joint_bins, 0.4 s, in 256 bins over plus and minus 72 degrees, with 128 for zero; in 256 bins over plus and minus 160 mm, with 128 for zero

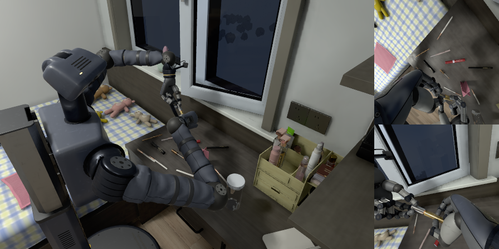R joints 60 24 -68 119 21 -66 113, 516 95 213, 17 79 -59, 99 -14 9, 2, tips 18 34 107, 19 56 108, 6 45 63, -10 43 56, -22 42 51. L joints 112 46 -104 92 126 -85 138, 516 146 261, -6 -83 -55, 20 -55 81, 6, tips 16 -34 124, 23 -55 126, 6 -54 125, -10 -41 59, -21 -40 53. Torso joints 605. Base. Camera -37 -742 880, 46 68 -57, 83 -56 0

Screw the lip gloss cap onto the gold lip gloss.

134 131 132 119 164 137 114 0 128 128 128 128 128 128 128 128 128 128 128 128 128 128 128 126 145 132 155 97 159 95 0 127 128 129 128 128 128 128 128 128 127 127 127 128 128 128 128 128 128 128
